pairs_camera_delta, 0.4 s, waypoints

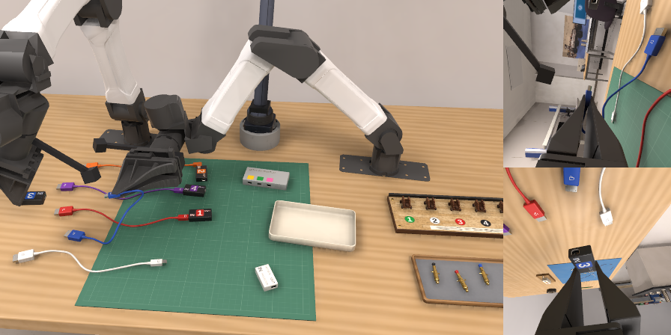R -404 49 778, -54 70 46, 10 60 -80, 24. L -244 45 811, -18 62 -76, 6 78 62, 7. Camera 610, 0 -80 -60

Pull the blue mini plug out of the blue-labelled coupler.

R: position x=+9 y=+7 z=+6 rotation rx=+1.0 ry=+1.8 rz=-5.8 grip=-10 | L: position x=-1 y=-6 z=+4 rotation rx=+0.6 ry=+1.6 rz=+3.8 grip=-7
